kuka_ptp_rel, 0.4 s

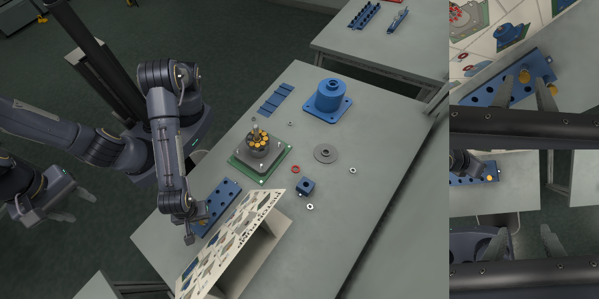R joints 2 -12 2 97 -20 95 -1, 302 -321 1202, 0 0 -100, 0 -100 0, 50. L joints -49 66 -9 72 -7 57 9, 438 -164 905, 0 0 -100, -64 -77 0, 33. Torso joints 538. Base. Camera 733 -143 1649, -46 28 -84, 74 65 -19

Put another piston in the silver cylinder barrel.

L: PTP_REL {A1 0.31, A2 1.44, A3 0.00, A4 0.48, A5 -0.10, A6 -1.95, A7 0.15}
